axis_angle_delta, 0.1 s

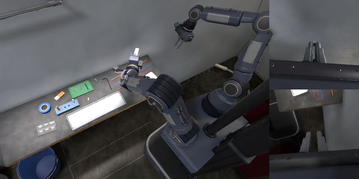R 471 -144 174, 4 25 -97, 98 -18 0, 14. L 530 128 229, 68 -73 -5, 6 -1 100, 5. Base. Camera 18 590 966, 37 -35 -86, -60 -80 7

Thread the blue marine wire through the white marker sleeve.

right position: 0.0 0.1 0.0; rotation: -0.99 -0.05 0.09 0.2
left position: 0.0 0.2 0.0; gripper: 0.7
base: -0.2 4.5 1.6
